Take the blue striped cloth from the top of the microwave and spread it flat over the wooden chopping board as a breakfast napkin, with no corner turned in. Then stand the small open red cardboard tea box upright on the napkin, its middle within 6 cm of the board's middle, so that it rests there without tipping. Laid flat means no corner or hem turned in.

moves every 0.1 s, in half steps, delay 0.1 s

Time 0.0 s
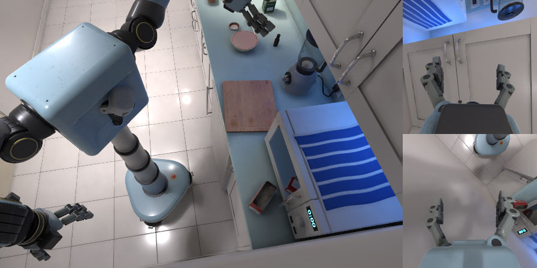C563 R412665261500600500560500580104e340576276 L550621411587549496511488599104e481613488

hold
R500502500 L500502500
R500508500e500508500 L500508500e500508500
R500518500e500520500 L500518500e498516499
R500528500e499530502 L500528500e496524501
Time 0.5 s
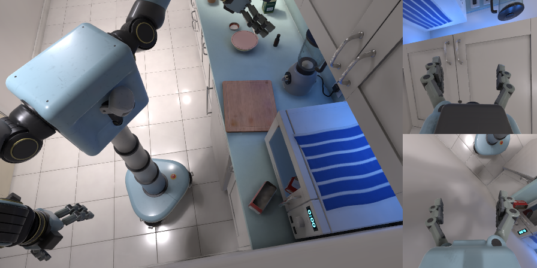C563 R412666261500600500560500580104e340577275 L550623411587549496511488599104e481615488

R498534499e499538502 L498536499e498536499
R500542500e498544499 L500544500e504548499
R500550500e500548494 L499550502e517570500
R500556500e501550490 L499556502e530584500
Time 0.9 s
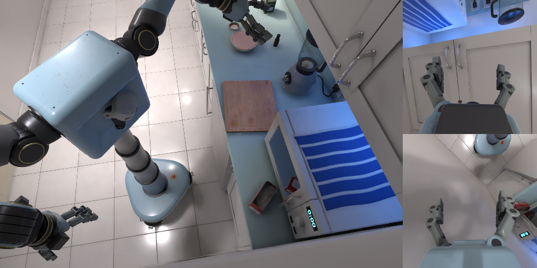C563 R412674261500600500560500580104e340584275 L550630411587549496511488599104e482621488

R499552502e500548494 L500550500e517566500
R499544502e500544500 L500546500e504548499
R498542499e499542502 L499542502e498540499
R498544499e500546500 L497544501e503548499
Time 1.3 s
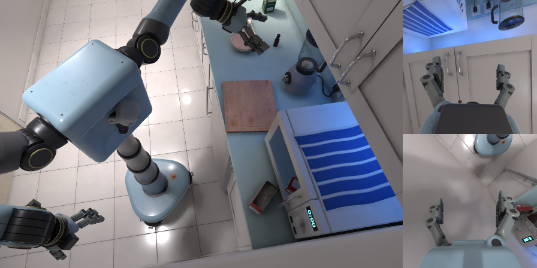C563 R412684262500600500560500580104e340593274 L550640411587549496511488599104e485635488

R500546500e499546497 L500544500e504550499
R500542500e500544500 L500544500e503546499
R500544500e501544498 L502544501e507552498
R500542500e500544500 L499544502e504550499
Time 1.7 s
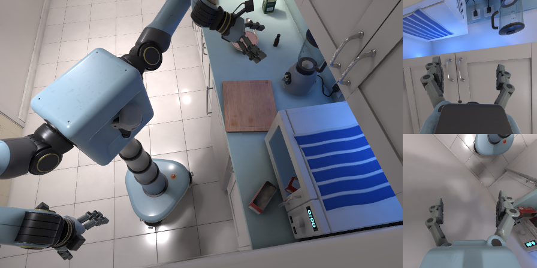C563 R412693261500600500560500580104e340603274 L550649411587549496511488599104e486645487

R500546500e499548497 L500546500e507552498
R500544500e498546499 L500544500e500544500
R498546499e499548497 L500544500e507554498
R498542499e500546500 L499542502e503546499
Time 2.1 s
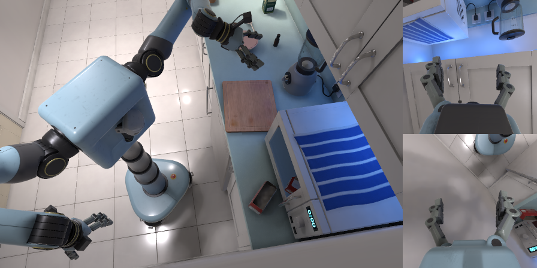C563 R412702261500600500560500580104e340612273 L550659411587549496511488599104e487655487

R499544502e499546497 L500546500e507552498
R500542500e500544500 L500542500e503544499
R500544500e499546497 L500544500e510556497
R500542500e499548497 L499542502e507552498
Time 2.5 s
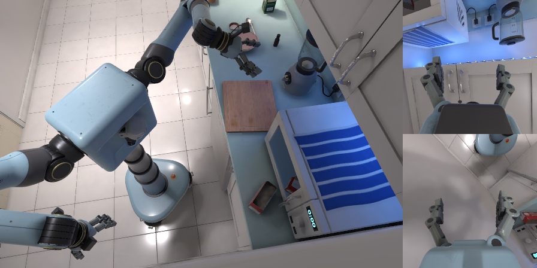C563 R412712261500600500560500580104e340624273 L550669411587549496511488599104e489668487

R499544502e499548497 L500544500e507554498
R500544500e499548496 L500546500e512558496
R500546500e499548496 L500546500e517566493
R500544500e499548497 L500544500e510558495
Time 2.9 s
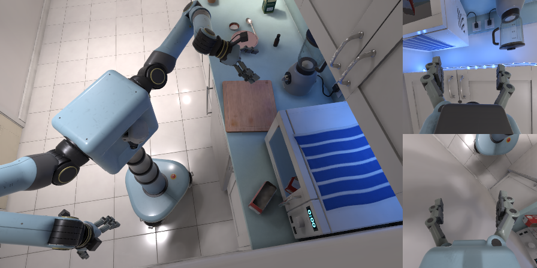C563 R412720261500600500560500580104e339631273 L550677411587549496512488599104e490677486

R500544500e499550497 L499544502e515562495
R498544499e498550495 L497546501e520568492
R498542499e497550497 L500544500e510556495
R500536500e497546503 L500536500e478514507
